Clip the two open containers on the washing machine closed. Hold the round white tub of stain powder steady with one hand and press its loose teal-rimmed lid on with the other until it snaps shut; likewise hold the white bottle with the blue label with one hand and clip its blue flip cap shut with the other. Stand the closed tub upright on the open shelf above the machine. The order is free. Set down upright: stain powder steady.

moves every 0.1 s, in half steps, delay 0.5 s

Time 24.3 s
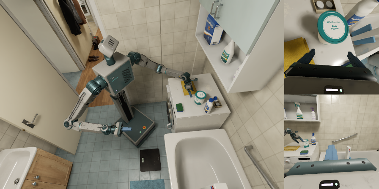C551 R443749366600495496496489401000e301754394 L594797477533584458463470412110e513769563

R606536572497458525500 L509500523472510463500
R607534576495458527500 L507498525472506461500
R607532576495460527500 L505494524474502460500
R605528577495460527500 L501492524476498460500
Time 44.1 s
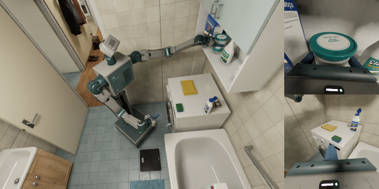C551 R499771408566535567571500430000e404790429 L657688534596528503503499400098e539723573

L492496500
L492502502
L492506502500500498500
L494508501
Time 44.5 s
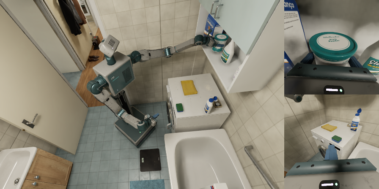C551 R499771408566535567571500430000e404790429 L656688534596528503503499400098e540724573

L494508499
L494508499
L494508499
L494492499
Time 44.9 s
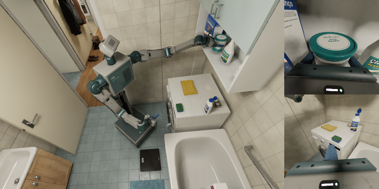C551 R499771408566535567571500430000e404790429 L656689534596528503503500400098e539724573

hold
L498492500
hold
hold
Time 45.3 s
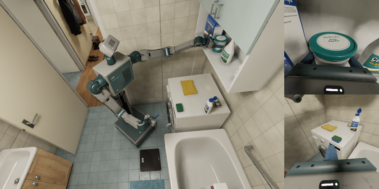C551 R498771408566535567571500430000e404790429 L656691534596526503503500400098e538724574

hold
L494494501500500500512
hold
hold
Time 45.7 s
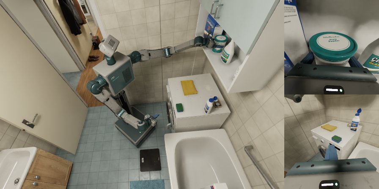C551 R499771408566535567571500430000e404790429 L656691534596527503503500400098e539724574

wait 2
L494496499
L485498499500500502500
L459498498500498508500
L428498498499496515500
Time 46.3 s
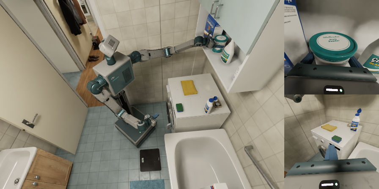C551 R499771408566535567571500430000e404790429 L657691534596527503503500400103e539724574

L397496494498492521500
L377496486498490521500
L363494470500484520500
L366500454499486516500
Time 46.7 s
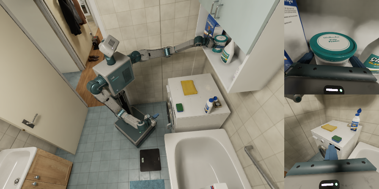C551 R498771408566535567571500430000e404790429 L655691534596528503503500400110e539724574

L380514430498494511500
L403534413496508503500
L429556400495522497500
L448574394493532493500
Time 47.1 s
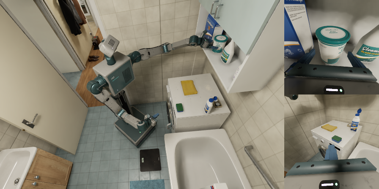C551 R498771408566535567571500430000e404790429 L640691533593537506507499400110e535718583

L464588391491538494500
L475596389490540492500
L488602390490542492500
L499606392490544490500
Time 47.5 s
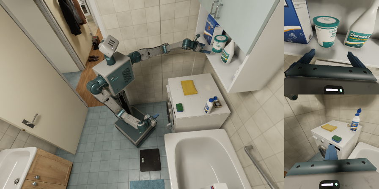C551 R498771408566535567571500430000e404790429 L622694521591541508509499400110e535719584

L508608398489546488500
L516610405487546484500
L521610412486546482500
L522612416486544480500
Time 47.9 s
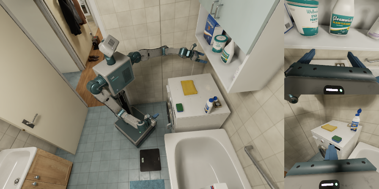C551 R498771408566535567571500430000e404790429 L617708504592537487489495401110e532726584

L520614418486544480500
L517614421485540478500
L510612427483534477500
L503604434483528475500
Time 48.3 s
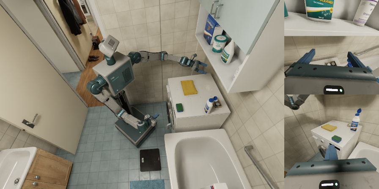C551 R498771408566535567571500430000e404790429 L619726487588530463464490407110e527740580

L496582450485516478500
L493560465488506482500
L488544472489502486500
L487540474491500487500
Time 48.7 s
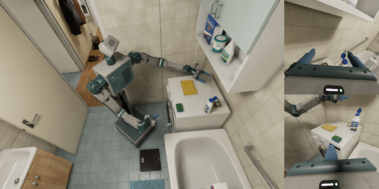C551 R498771408566535567571500430000e404790429 L623745474579517441442489420110e520756572

L487536474492500489500
L484544471491494487500
L475564458489484486500
R495498497 L465570450489476486500
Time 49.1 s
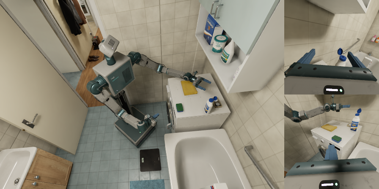C551 R499771408566535567571500430000e404790429 L623759465574503432433490426110e514768561

R492498491 L466556454492474489500
R491500486 L472538465497476496500
R489500484 L478526474500478500500
R489500484 L482526479501478504500
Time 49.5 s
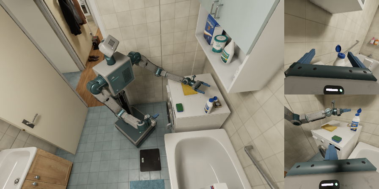C551 R498771408566535567571500430000e404790429 L621766461574495433433491426110e510774554

R487500478 L481524477503476505500
R483502469 L478526470506470511500
R479504457 L474526462509466516500
R474504450 L471524459513464524500
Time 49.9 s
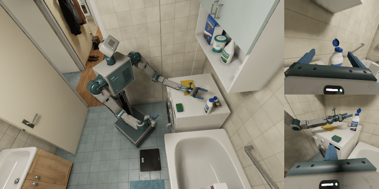C551 R498771407566535567571500430000e403790428 L617776454582487444443490418110e501783541

R471504449 L473520458516464527500
R474504450 L478514462518466531500
R478504460 L483512465519470535500
R487502474 L488508470517474535500
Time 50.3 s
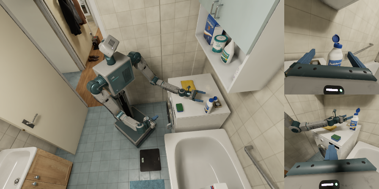C551 R496772403566535567571500430000e401790424 L614780450590491457456490411110e495787533

L491506477517478531500
L495504485514482528500
L498500490510488520500
L499498496507492513500
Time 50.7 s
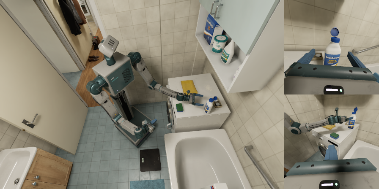C551 R492773394566535567571500430000e396790416 L610784443597508476477493403110e490789518

hold
hold
hold
hold
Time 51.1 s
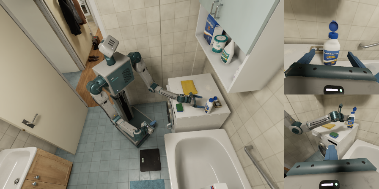C551 R491773392566535567571500430000e394789412 L609785439596527490490499401110e490787506

L520514500
L544530497
R498498500 L568548494
L582556492
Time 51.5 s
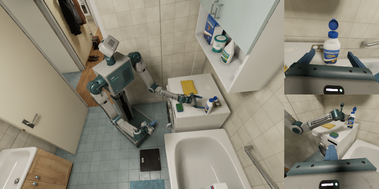C551 R491773392566535567571500430000e394789412 L610785439595531493492500400110e491785503

L584552493
L580544494
L566534495
L553524498
L533512500
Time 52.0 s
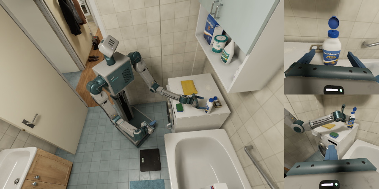C551 R491773392566535567571500430000e394789412 L615789438595531493492500400110e495783502

hold
hold
L498496500498500500460
L496496501498500500460
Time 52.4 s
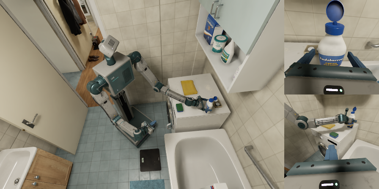C551 R491774392566535567571500430000e394789412 L629798437595531493492500400110e506776497

L498496500500500500460
hold
L498496500500500500460
L496496501500500500460
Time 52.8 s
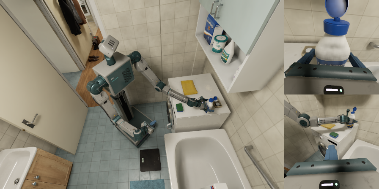C551 R491774392566535567571500430000e394789412 L633800437595531493492500400110e509773496

L496496501500500500490
L496496501500500500490
L496496501500500500490
hold
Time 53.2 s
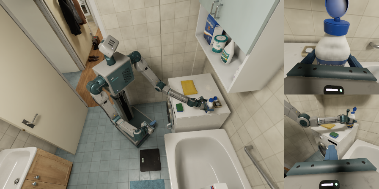C551 R491773392566535567571500430000e394789412 L633800437595531493492500400085e509773496

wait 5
L498476500
L498454500
L498430500
L498422500
L494438501
hold
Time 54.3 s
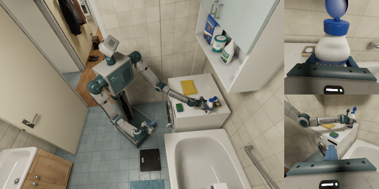C551 R491774392566535567571500430000e394789412 L633800437595531493492500400078e509773496

hold
hold
hold
R496496501
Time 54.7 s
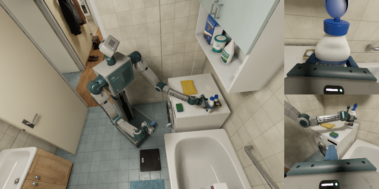C551 R491774392566535567571500430000e394790412 L634791437595531493492500400078e509774497

hold
hold
L492488502
hold
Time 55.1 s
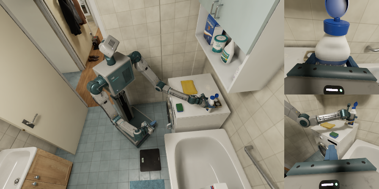C551 R491774392566535567571500430000e394790412 L634789437595531493492500400078e509774497

L494488501
hold
hold
L484482473500508500500
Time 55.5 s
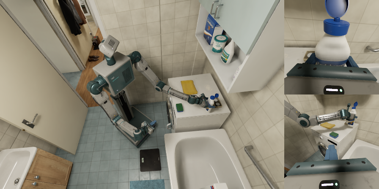C551 R491773392566535567571500430000e394789412 L634789437595531493492500400078e509774497

L472474442500516500500
L459476408500522500500
L451484389500524498500
L447502378498526498500
L442520375498526500500
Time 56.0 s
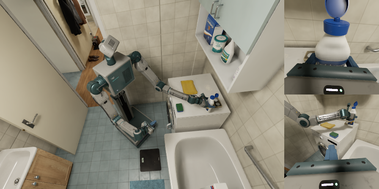C551 R491773392566535567571500430000e394789412 L633788437595531493492500400078e509774497

L439538380500528500500
L436550386500528500500
L431558391500528500500
L428562394500530500500
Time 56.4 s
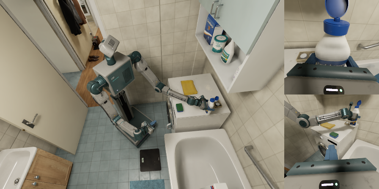C551 R491773392566535567571500430000e394789412 L629786425594531483482500402078e507773492

L421568400500530500500
L417570404500532500500
L410570408500536500500
L405566413500538502500
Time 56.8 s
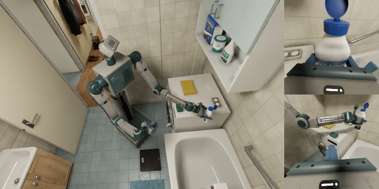C551 R491774392566535567571500430000e394789412 L620792405590531470468500405078e503771483

L401558422500540502500
L403550432500540500500
L398542439500542500500
L389536445498544500500
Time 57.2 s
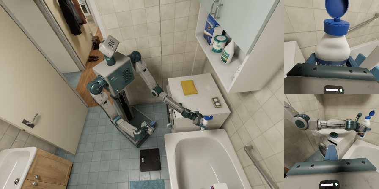C551 R491774392566535567571500430000e394790412 L609804387584530455453500412078e499770476

L389524455498544500500
Re504498497 L394514468500542500500e466526513
L400502479500540500500e463534520
L392496491500542502500
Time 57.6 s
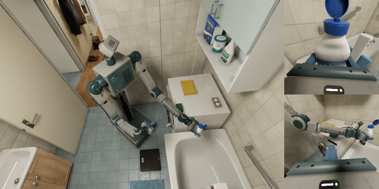C551 R491774392566535567571500430000e394790412 L596813375574531440437500422078e496769472

L380490504502546502500
L374480523502546502500
L370474543500548500500
L367470559500548500500
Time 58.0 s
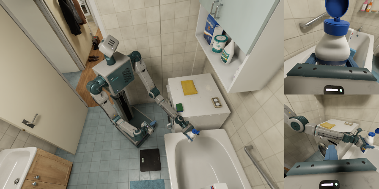C551 R491773392566535567571500430000e393789413 L577820365556530423419500441078e491770473

L367468570498548500500
L369468578498548498500
L371468579498546498500
L371468581498546498500
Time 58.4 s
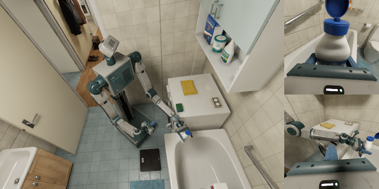C551 R491774392566535567571500430000e394789412 L559820364535531412407500463078e482779479

L370466581498544500500
L370466583498544500500
L370464583498546500500
L377466576498546500500
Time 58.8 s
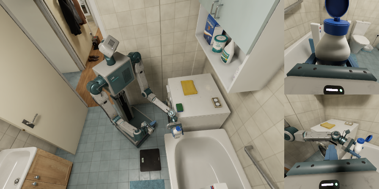C551 R491773392566534567571500430000e394789412 L538816373511531406401500488078e470788491

L387468566498544500500
L408474549500538500500
L431480534500532500500
L457486521500522500500
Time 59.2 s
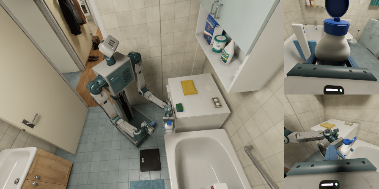C551 R491774392566534567571500430000e394789412 L517812386488531406401500513078e459793502

L478490511498512500500
hold
hold
hold
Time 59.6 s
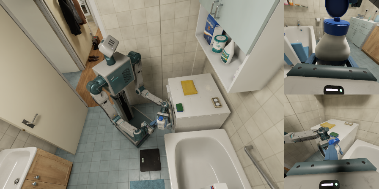C551 R491773392566535567571500430000e394789412 L499808397466531411407500536078e452794508

hold
hold
hold
L501498504
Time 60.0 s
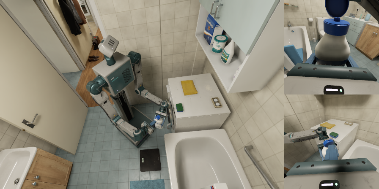C551 R491774392566535567571500430000e394789412 L494807399458531415410500544078e451794508

hold
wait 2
R499496504
R503496516
R510496529
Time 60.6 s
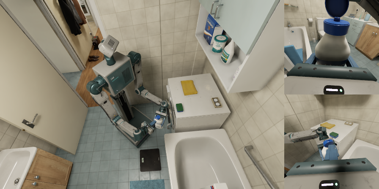C551 R491773392566535567571500430000e394789412 L494807399457530415411500545078e451794508

R514498540
R517498544
R517498545
R519500543
R519504545
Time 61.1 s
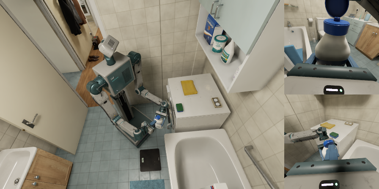C551 R491773393566534567571500430000e394789413 L494807399458530415410500545078e451794509

R517506542
R513510536
R512514530
R506518521
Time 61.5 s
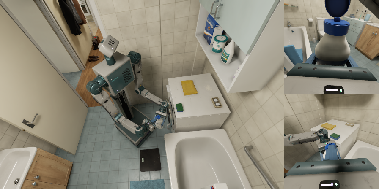C551 R494773399566534567571500430000e397790419 L494807399457530415410500545078e452794509

R502518512
R499514506
R496506503
R496492499
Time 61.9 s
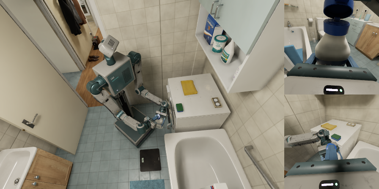C551 R497775405566535567571500430000e401790427 L494807399457530415411500545078e451794509

R495476497
R495462495
R494454493
R495464495 L498496502
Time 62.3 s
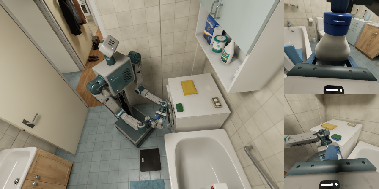C551 R498777407566534567571500430000e402790430 L494808399457530415411500545078e451794509

hold
hold
R498494502
hold
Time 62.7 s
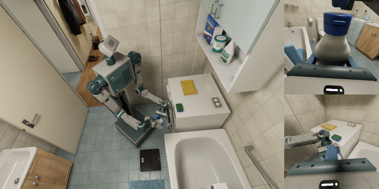C551 R498774407566534567571500430000e402790429 L494807399458530415410500545078e451794508

hold
hold
L515500495502490500500
L536504487502480500500
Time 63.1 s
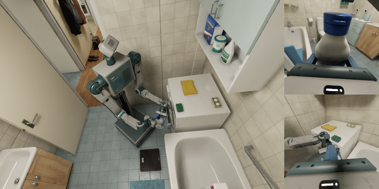C551 R498771406566535567571500430000e403790427 L494807399458530415410500545078e451794508

L563510471502468500500
L587514458500462500500
L605518444500458500500
L616520436500456498500
L621520433502456498500
L621520431502456498500
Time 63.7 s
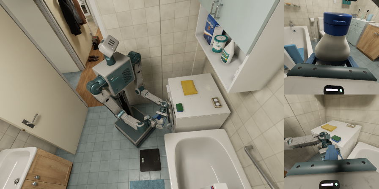C551 R498771406566535567571500430000e403790427 L496808398461531413409500541078e452794508

L623518430500456500500
L621518431500456500500
L623518432500456500500
R496496503500500498510 L621518435502454500500
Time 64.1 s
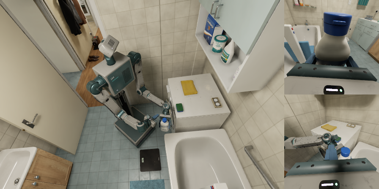C551 R498771406566535567571500430000e403790427 L512811390481531407402500520078e457793504

R496496503500500498507 L623516441502452498500
R496496503500500500518 L620514449500452498500
L619510464500452498500
R498496502500500500532 L616508479500452500500
